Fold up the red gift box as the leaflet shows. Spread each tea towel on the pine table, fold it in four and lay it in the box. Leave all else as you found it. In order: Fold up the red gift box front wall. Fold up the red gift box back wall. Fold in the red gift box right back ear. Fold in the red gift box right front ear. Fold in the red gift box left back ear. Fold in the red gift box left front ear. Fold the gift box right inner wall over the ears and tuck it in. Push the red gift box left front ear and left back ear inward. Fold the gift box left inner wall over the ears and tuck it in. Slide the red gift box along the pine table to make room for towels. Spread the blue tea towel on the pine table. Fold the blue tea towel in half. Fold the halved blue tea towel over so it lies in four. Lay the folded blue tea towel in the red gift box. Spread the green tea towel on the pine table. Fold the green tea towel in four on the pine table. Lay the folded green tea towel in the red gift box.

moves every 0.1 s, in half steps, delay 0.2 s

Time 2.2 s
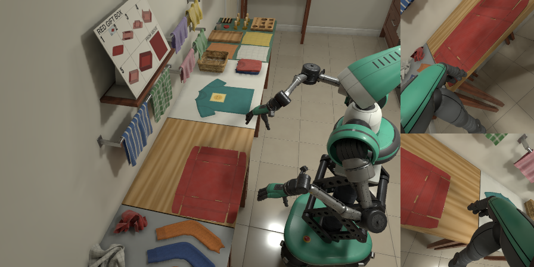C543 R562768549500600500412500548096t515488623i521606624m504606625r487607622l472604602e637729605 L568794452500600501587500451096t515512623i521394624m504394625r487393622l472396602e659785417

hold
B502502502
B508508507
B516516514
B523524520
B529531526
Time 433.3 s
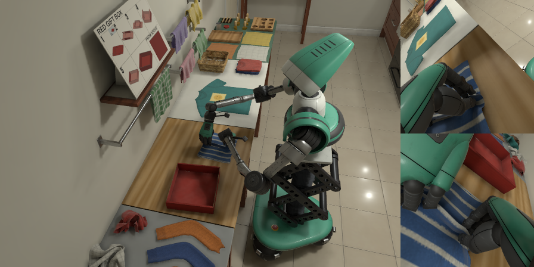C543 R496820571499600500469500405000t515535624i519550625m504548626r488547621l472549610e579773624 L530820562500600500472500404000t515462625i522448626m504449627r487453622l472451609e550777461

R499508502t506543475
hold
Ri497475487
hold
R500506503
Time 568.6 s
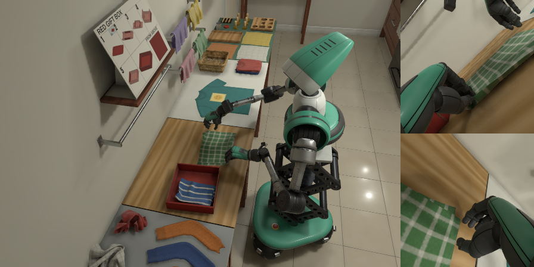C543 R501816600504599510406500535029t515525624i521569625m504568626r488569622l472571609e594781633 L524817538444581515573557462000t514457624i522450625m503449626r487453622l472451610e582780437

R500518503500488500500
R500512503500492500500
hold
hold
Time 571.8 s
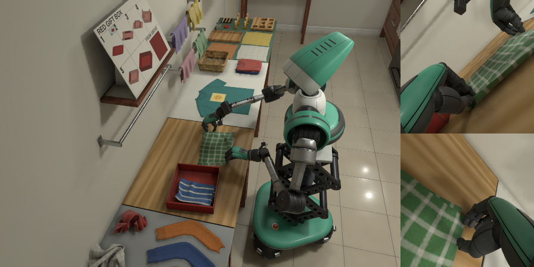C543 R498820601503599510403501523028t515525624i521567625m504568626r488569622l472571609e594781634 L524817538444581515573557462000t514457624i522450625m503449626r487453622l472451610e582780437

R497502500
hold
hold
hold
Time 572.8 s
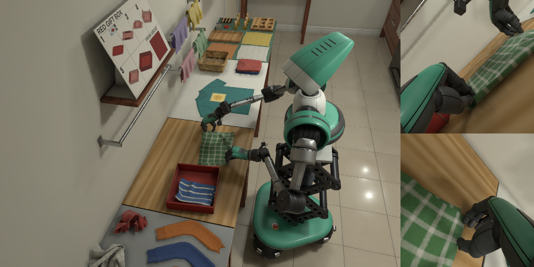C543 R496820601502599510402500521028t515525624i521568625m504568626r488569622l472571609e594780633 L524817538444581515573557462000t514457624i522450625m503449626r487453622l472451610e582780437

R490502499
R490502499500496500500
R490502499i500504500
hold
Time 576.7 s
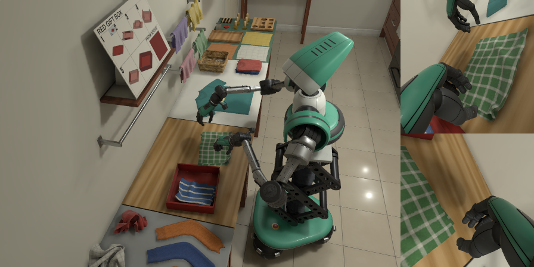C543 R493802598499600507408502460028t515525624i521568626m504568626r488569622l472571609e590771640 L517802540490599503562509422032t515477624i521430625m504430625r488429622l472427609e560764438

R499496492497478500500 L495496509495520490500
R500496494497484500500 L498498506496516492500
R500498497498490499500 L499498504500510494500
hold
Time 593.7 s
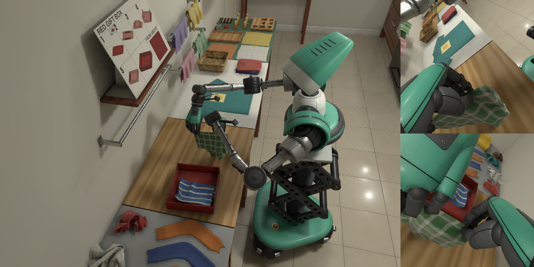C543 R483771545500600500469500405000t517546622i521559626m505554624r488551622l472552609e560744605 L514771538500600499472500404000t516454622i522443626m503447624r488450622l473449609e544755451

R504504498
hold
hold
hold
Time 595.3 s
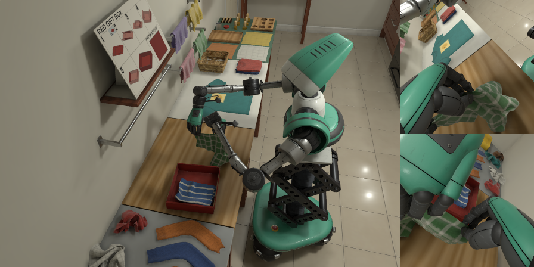C543 R484773545500600500469500405000t517546622i521559626m505554624r488551622l472552609e559748607 L514772538500600499472499404000t516454622i522443626m503448624r488450622l473449609e541756450

R512500523 L512500523500502500500 B502512502
R512498526 L512498526 B502512503
R512498529 L512498529 B502513503
R514500533501502498500 L513498532502502501500 B503514503
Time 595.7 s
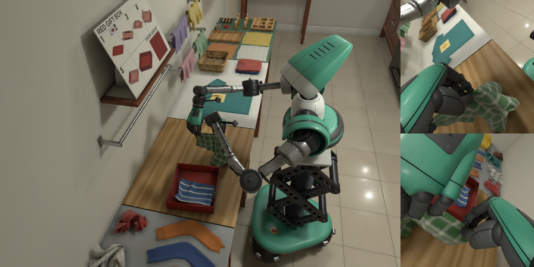C543 R484773545500600500469500405000t517547622i521559626m505554624r488551622l472552609e559750607 L514772538500600499472499404000t516454622i522443626m503448624r488450622l473449609e538757448

R514502533 L514500530 B503514503
R514500533 L514500530 B503514504
R516498534 L514500533 B502515504
R517498535500502500500 L516498534500502500500 B503516504
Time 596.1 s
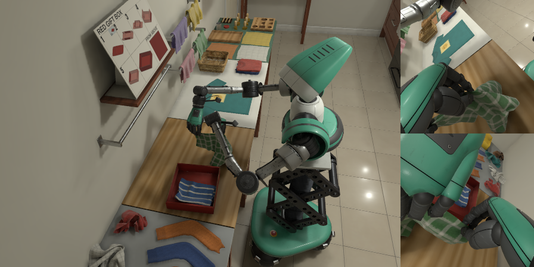C543 R484773545500600501469501405000t517547622i521559626m505554624r488551622l472552609e558752606 L514772538500600500471500404000t516454622i522443626m503448624r488450622l473449609e535758446

R517500535 L517498535 B503517503
R516500537 L516498537 B503517504
R515500538498502499500 L514500536 B503517504
R517498538e520502532 L516500537500502500500 B504517504
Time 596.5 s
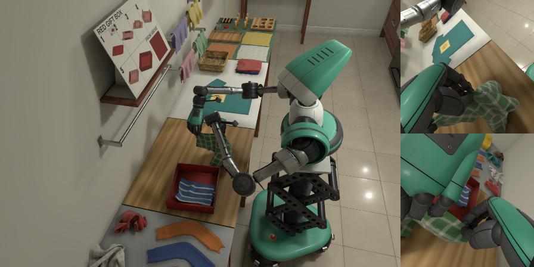C543 R484773545500600501469501405000t517547622i521559626m505554624r488551622l472552609e558754605 L514772538500600499472499404000t516454622i522443626m503448624r488450622l473449609e531758445

R518498541 L516500540 B503517504
R516500540 L517498538500502500500 B503517504
R517500538501502498500 L519498537 B503518504
R517500538 L516498537502502501500 B504518504
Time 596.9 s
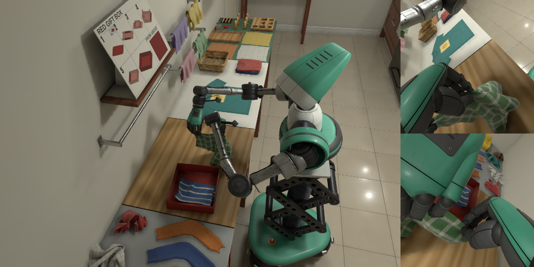C543 R484773545500600500469500405000t517547622i521559626m505554624r488551622l472552609e558755605 L514773538500600499472499404000t516454622i522443626m503448624r488450622l473449609e527758444

R516500537500502500500 L514500536 B503517504
R516498537 L516500537500502500500 B503517504
R519498540500502500500 L517500538500502500500 B503517504
R517498538 L517498535 B503517503
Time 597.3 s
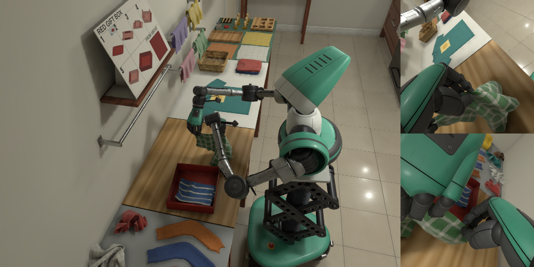C543 R484773545500600500469500405000t517547622i521559626m505554624r488551622l472552609e558756603 L514772538500600499472499404000t516454622i522443626m503448624r488450622l473449609e523758442

R514500536 L516498534 B503516503
R516500534 L516498534500502500500 B503516504
R516500534500502500500 L514500533 B503515504
R514500533 L514500533 B503515503
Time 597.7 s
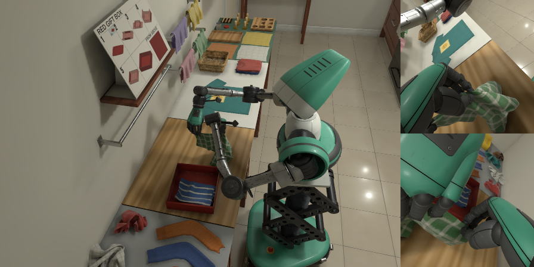C543 R484773545500600500469500405000t517547622i521559626m505554624r488551622l472552609e559756600 L514772538500600499472499404000t516454622i522443626m503448624r488450622l473449609e520758442

R513498532 L514498530 B503514503
R514500530 L512498529502502501500 B503513503
R514500527500502497500 L512500526 B502512503
R511498527 L512500526 B502512503
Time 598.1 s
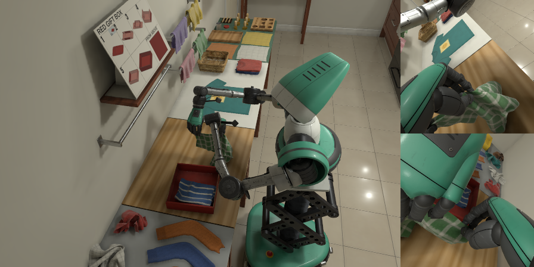C543 R484773545500600500469500405000t517547622i521559626m505554624r488551622l472552609e559757598 L514772538500600499472499404000t516454622i522443626m503448624r488450622l473449609e518757441

R511498525 L512498523 B502511503
R510498522 L510498522500502500500 B502510502
R509500521 L507500519e498492514 B502509502
R509500518500502500500 L507500519e498492512 B502508502
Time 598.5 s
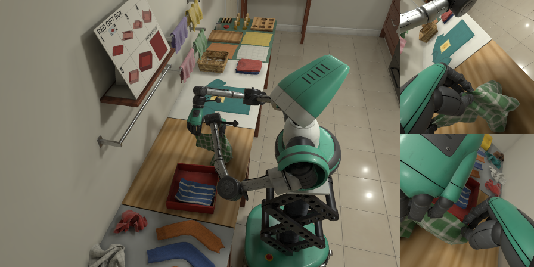C543 R484773545501600500469500405000t517547622i521559626m505554624r488551622l472552609e560757596 L514772538500600499472499404000t516454622i522443626m503448624r488450622l473449609e517757440

R507500516 L507498516 B501507502
R507500514 L507500514 B501506501
R507498511 L507498511 B501505501
R505498510 L504500508 B501504501
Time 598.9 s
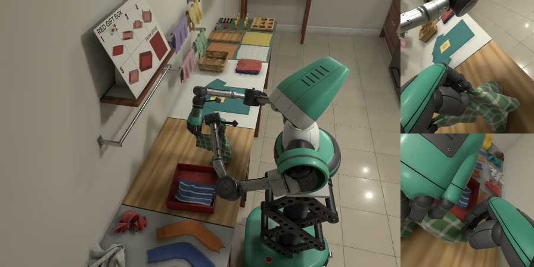C543 R484773545501600500469500405000t517547622i521559626m505554624r488551622l472552609e560757595 L514772538500600499472499404000t516454622i522443626m503448624r488450622l473449609e516755439

R502500507 L502500507 B500503501
R502500504 B500502500
hold
R502498501
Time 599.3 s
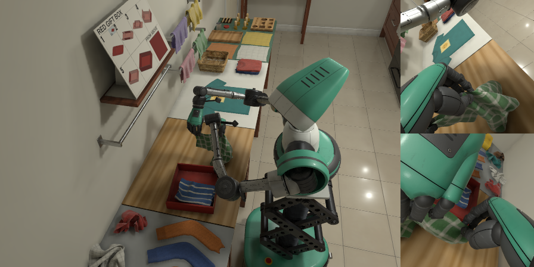C543 R484773545501600500469501405000t517547622i521559626m505554624r488551622l472552609e561757594 L514772538500600499472499404000t516454622i522443626m503448624r488450622l473449609e516755439

hold
hold
hold
R500496500 L500496500
R500486500 L500486500
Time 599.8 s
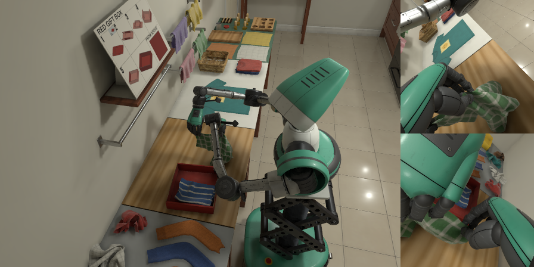C543 R484773545501600500469500405000t517547622i521559626m505554624r488551622l472552609e561757594 L514772538500600499472499404000t516454622i522443626m503448624r488450622l473449609e516755439

R498472499 L498472499
R495458496 L497460497500498500500
R494448495500498500500 L495450496
R491442492 L492444494
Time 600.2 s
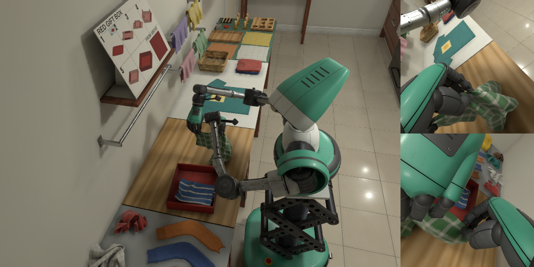C543 R483768545500600500469500405000t517547622i521559626m505554624r488551622l472552609e559755593 L513767538500600499473499404000t516454622i522443626m503448624r488450622l473449609e515753440

R489440488 L492442491500498500500
R489442485500498500500 L491444489
R490446484 L490446487501498498500
R489450483499498502500 L487448484501496498500
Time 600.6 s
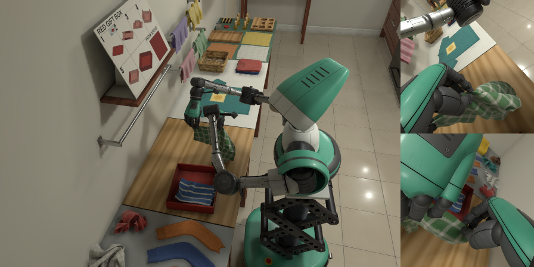C543 R481755542500600500471500404000t517547622i521559626m505554624r488551622l472552609e553749590 L512756536500600499474499403000t516454622i522443626m503448624r488450622l473449609e513747441

R486452480500498503500 L487452481500496500500
R483454473502496501500 L485454477
R480454468500496500500 L483456473500496500500
R480456462500496500500 L481456466500496500500
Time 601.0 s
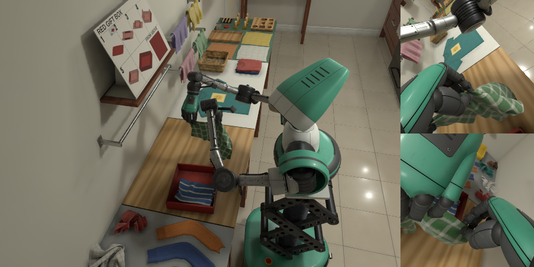C543 R479745538500600500473500404000t517547622i521559626m505554624r488551622l472552609e547743586 L509746532500600500476500403000t516454622i522443626m503448624r488450622l473449609e512742440

R478458458 L480458462500496500500e493466468
R476462454500496500500 L478460455e494460458
R476464451 L477462452500496500500e495468462
R477468452 L478468455
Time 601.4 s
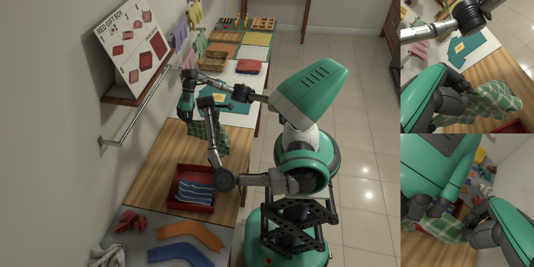C543 R474737529500600500476500403000t517547622i521559626m505554624r488551622l472552609e540736577 L505737524500600500479500402000t516454622i522443626m503448624r488450622l473449609e511736434

R479474456500498503500 L481474460500498500500
R484480466 L483480467500498500500
R488486474500498500500 L488486477
R493492486 L495492488
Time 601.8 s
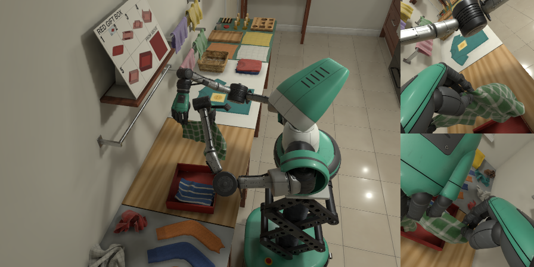C543 R470731520500600500477500403000t517547622i521559626m505554624r488551622l472552609e536730569 L500731516500600501481501402000t516454622i522443626m503448624r488450622l473449609e511733428

hold
hold
hold
hold
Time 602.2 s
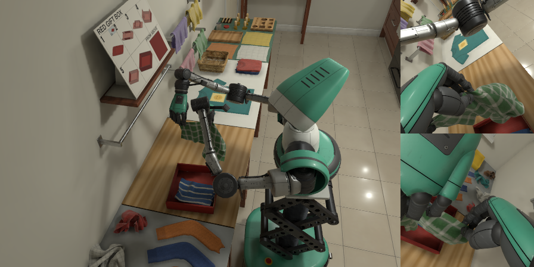C543 R469730518500600500478500403000t517547622i521559626m505554624r488551622l472552609e535729567 L500730514500600500481500402000t516454622i522443626m503448624r488450622l473449609e511733428

R501500498 B499496499
B496488497
B493478494
B491468492
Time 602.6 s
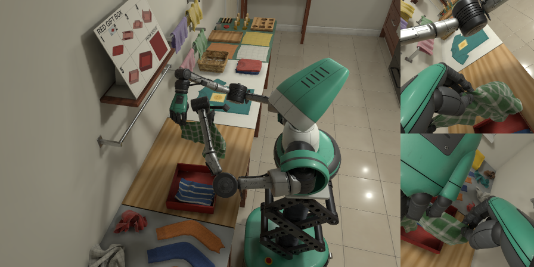C543 R469730519500600501477501403000t517547622i521559626m505554624r488551622l472552609e536729570 L500730515500600501481501402000t516454622i522443626m503448624r488450622l473449609e512733430

B489461490
B487455488
B485452487
L501498498 B485450487
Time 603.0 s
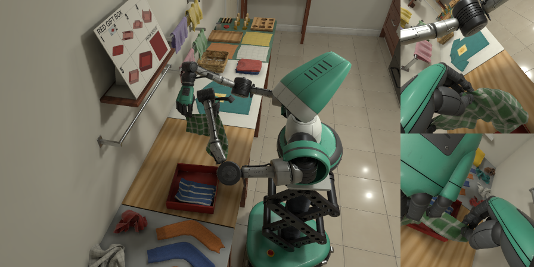C543 R478730539500600500474500403000t517547622i521559626m505554624r488551622l472552609e546729586 L509730534500600500478500403000t516454622i522443626m503448624r488450622l473449609e517733447

B485450487
B486452488
B487457489
B489463490
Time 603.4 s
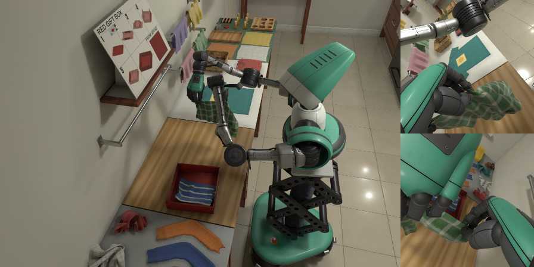C543 R490730563500600500471500404000t517547622i521559626m505554624r488551622l472552609e559729608 L521730557500600500474500403000t516454622i522443626m503448624r488450622l473449609e526733470

B491471492
B494480495
B497490497
hold
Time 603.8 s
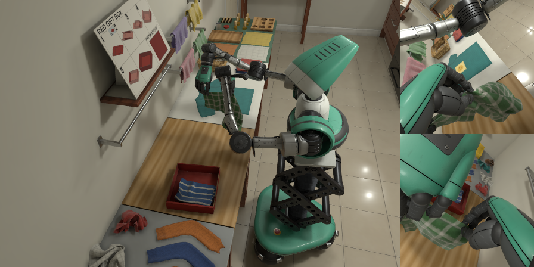C543 R499730578500600500469500405000t517547621i521559626m505554624r488551622l472552609e568729620 L529730571500600500472500404000t516454622i522443626m503448624r488450622l473449609e532733483

hold
hold
hold
hold
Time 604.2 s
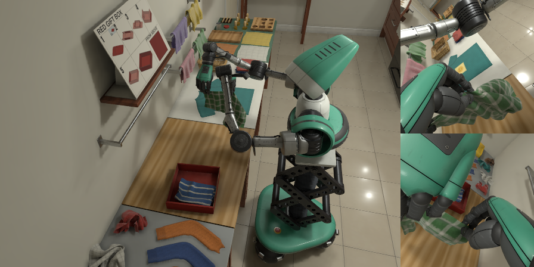C543 R498730578500600500468500405000t517547621i521559626m505554624r488551622l472552609e569729621 L528730571500600500472500404000t516454622i522443626m503448624r488450622l473449609e532733484

hold
hold
hold
hold
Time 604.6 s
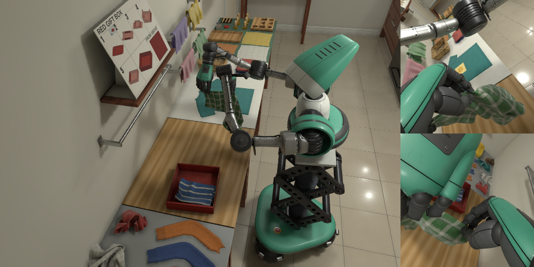C543 R499730579500600500468500405000t517547621i521559626m505554624r488551622l472552609e569729621 L529730571500600500472500404000t516454622i522443626m503448624r488450622l473449609e532733484

hold
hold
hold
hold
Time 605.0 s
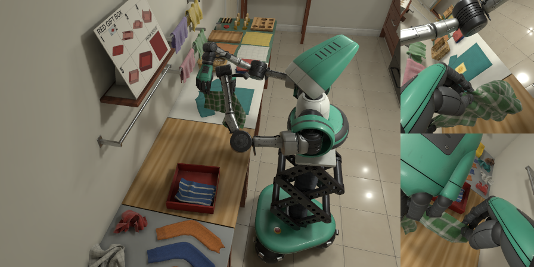C543 R499730578500600500468500405000t517547621i521559626m505554624r488551622l472552609e569729621 L529730571500600500472500404000t516454622i522443626m503448624r488450622l473449609e532733484

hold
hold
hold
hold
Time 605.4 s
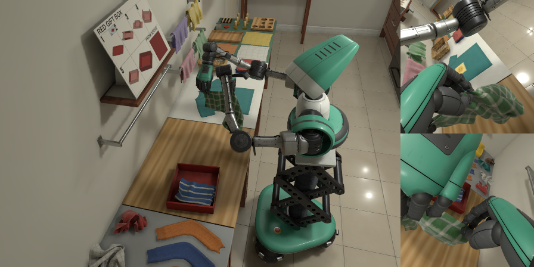C543 R499730578500600500468500405000t517547621i521559626m505554624r488551622l472552609e569729621 L529730571500600500472500404000t516454622i522443626m503448624r488450622l473449609e532733484

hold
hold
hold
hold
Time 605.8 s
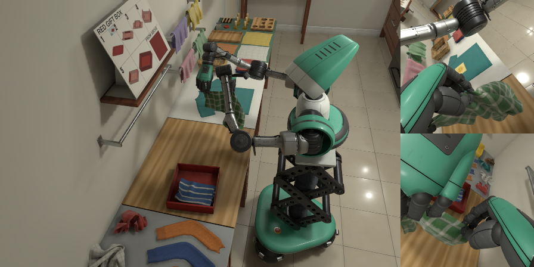C543 R499730578500600500468500405000t517547621i521559626m505554624r488551622l472552609e569729621 L529730571500600500472500404000t516454622i522443626m503448624r488450622l473449609e532733484

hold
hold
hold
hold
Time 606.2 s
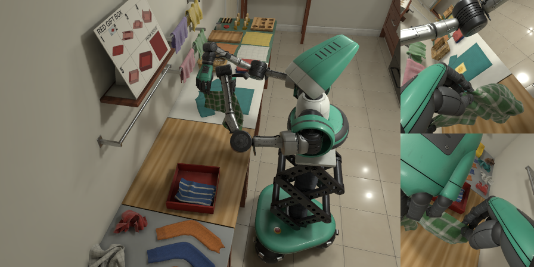C543 R499730578500600500468500405000t517547621i521559626m505554624r488551622l472552609e569729621 L529730571500600500472500404000t516454622i522443626m503448624r488450622l473449609e532733484

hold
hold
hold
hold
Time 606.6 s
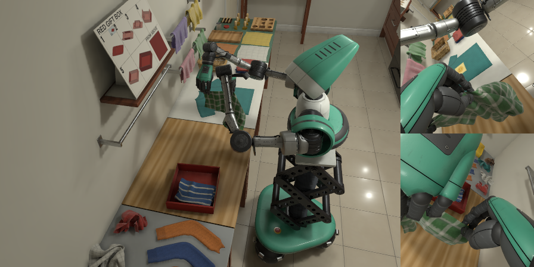C543 R499730578500600500468500405000t517547621i521559626m505554624r488551622l472552609e569729621 L529730571500600500472500404000t516454622i522443626m503448624r488450622l473449609e532733484

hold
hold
Lt505466479
Lt503476487i498518492m501503498r499495501l498495501
